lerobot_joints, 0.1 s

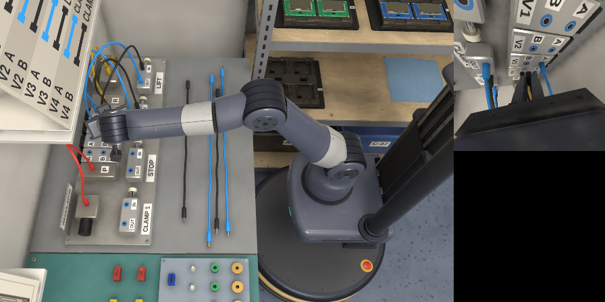R joints -4 49 47 -41 68 74, 719 -90 88, 33 -59 -74, 87 50 0, 11. Torso joints 301. Base. Camera 426 545 1073, -4 -48 -88, -100 1 4
{"j1.pos": -3.9, "j2.pos": 48.8, "j3.pos": 47.2, "j4.pos": -40.7, "j5.pos": 68.4, "j6.pos": 74.1, "grip.pos": 10, "t1.pos": 301.4, "forward.pos": 0.0, "left.pos": 0.0, "turn_left.pos": 0.0}

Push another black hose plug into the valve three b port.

{"j1.pos": -3.9, "j2.pos": 48.9, "j3.pos": 47.5, "j4.pos": -41.4, "j5.pos": 68.1, "j6.pos": 74.4, "grip.pos": 0, "t1.pos": 301.4, "forward.pos": -0.1, "left.pos": 0.0, "turn_left.pos": 0.0}
